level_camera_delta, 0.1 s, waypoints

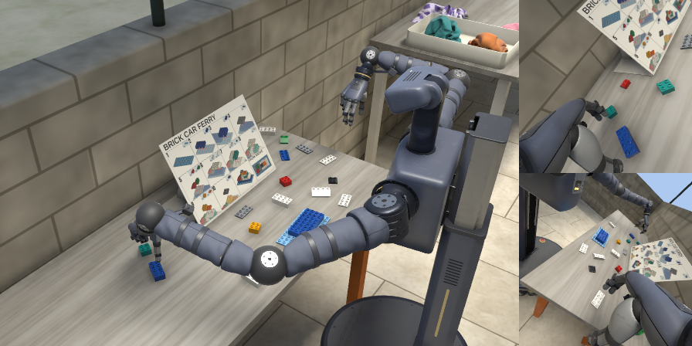R 350 1015 1813, 0 100 0, -60 0 -80, 77, tips 15 1 125, 24 93 125, 6 93 125, -10 40 66, -21 39 60. L -296 1073 1174, 0 100 0, 42 0 -91, 77, tips 15 0 124, 24 -92 125, 6 -93 125, -10 -40 66, -21 -40 59. Base. Camera 1177, 0 57 82, 100 0 0

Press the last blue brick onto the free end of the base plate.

R501499501501499500501t500500500i500500500r500500499l500500500 L500500501500499500499t500500500i500500500r500500500l500500499 B500500500
